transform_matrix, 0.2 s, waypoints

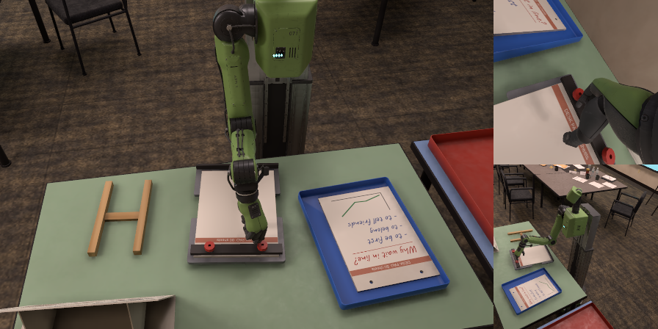R 515 -128 71, -17 -23 -96, 86 45 -26, 40, tips 15 8 124, 13 81 125, 7 44 75, -10 40 66. Base. Camera 1312 -160 1170, -70 2 -71, 4 100 -1
matrix: -0.485 0.858 -0.170 0.515 0.866 0.445 -0.227 -0.128 -0.119 -0.258 -0.959 0.071; gripper: 0.040; thumb: 0.015 0.008 0.124; index: 0.013 0.081 0.125; middle: 0.007 0.044 0.075; ring: -0.010 0.040 0.066
base: 0.000 0.000 0.000

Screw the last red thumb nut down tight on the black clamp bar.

matrix: -0.509 0.843 -0.175 0.521 0.855 0.474 -0.209 -0.101 -0.094 -0.256 -0.962 0.069; gripper: 0.041; index: 0.016 0.085 0.125; middle: 0.007 0.044 0.074
base: 0.000 0.000 0.001
